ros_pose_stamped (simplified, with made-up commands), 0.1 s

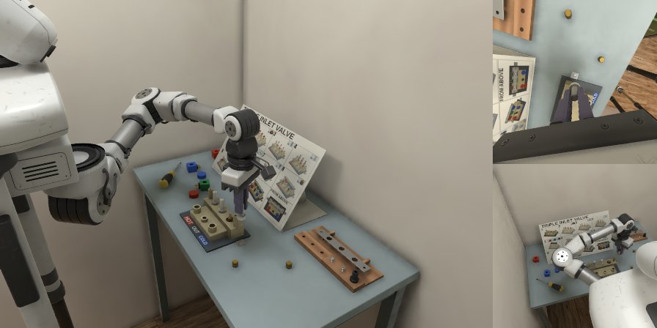R 591 -97 121, 0 0 -100, -87 -50 0, 12. Base. Camera 208 -750 646, 46 75 -47, 86 -51 1
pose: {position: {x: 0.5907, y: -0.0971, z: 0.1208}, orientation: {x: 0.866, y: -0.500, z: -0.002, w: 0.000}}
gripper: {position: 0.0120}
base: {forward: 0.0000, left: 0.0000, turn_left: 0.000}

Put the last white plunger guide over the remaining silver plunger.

pose: {position: {x: 0.5915, y: -0.0555, z: 0.1222}, orientation: {x: 0.866, y: -0.500, z: -0.004, w: -0.001}}
gripper: {position: 0.0071}
base: {forward: -0.0001, left: 0.0001, turn_left: 0.000}
